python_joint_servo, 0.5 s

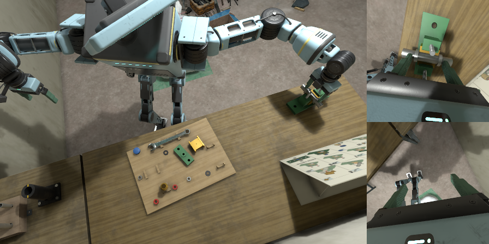R joints 140 77 -80 126 113 -111 54, 353 -355 247, 0 0 -100, 0 -100 0, 110. L joints 118 123 -91 73 91 -88 75, 89 803 78, 1 0 -100, 82 57 0, 76. Torso joints 381. Base. Camera 705 358 973, -40 -14 -91, -16 98 -8
right.servo_j([2.435, 1.340, -1.390, 2.205, 1.969, -1.935, 0.949])
right.gripper.move(0.110)
left.servo_j([2.056, 2.143, -1.589, 1.268, 1.596, -1.540, 1.307])
left.gripper.move(0.076)
torso.move(0.381)
base.move(0.000, 0.000, 0.000)

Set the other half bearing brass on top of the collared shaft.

left.servo_j([1.970, 2.167, -1.380, 1.417, 1.619, -1.678, 1.347])
left.gripper.move(0.064)
